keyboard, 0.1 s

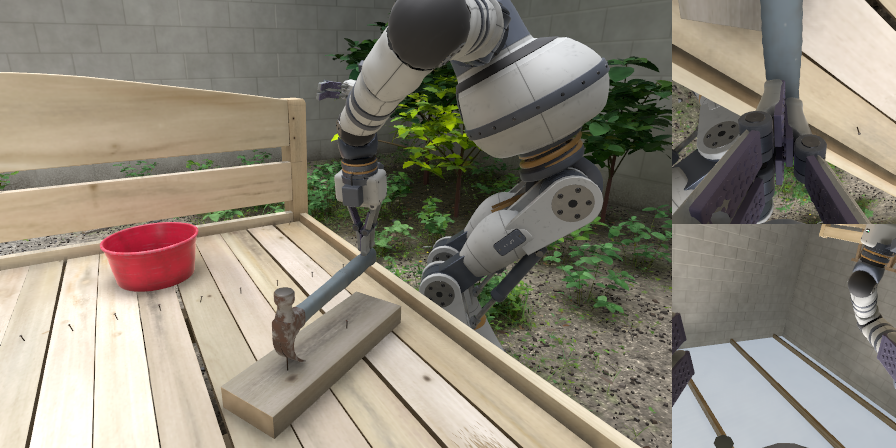R 13 77 1212, -41 7 -91, 89 24 -38, 120. L 51 320 800, 7 99 15, -89 0 45, 0. Camera 470, 0 33 94, 100 1 0

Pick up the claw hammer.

L> f6 w1 k1
